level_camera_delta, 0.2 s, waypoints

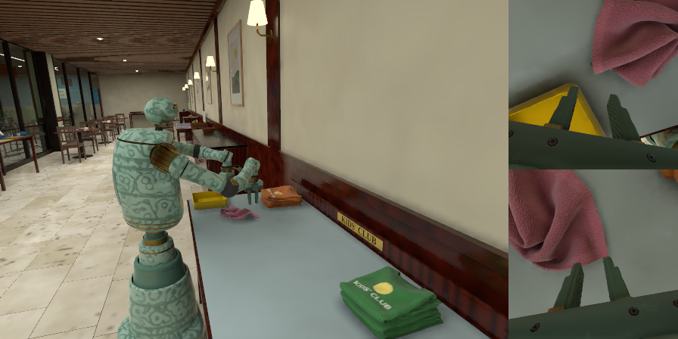R -22 564 1592, 0 100 0, 92 0 39, 29. L -176 538 1733, 0 100 1, -38 1 -92, 41. Base. Camera 659, -1 23 97, 100 3 0

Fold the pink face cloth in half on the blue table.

R506527496500498500500 L500500500
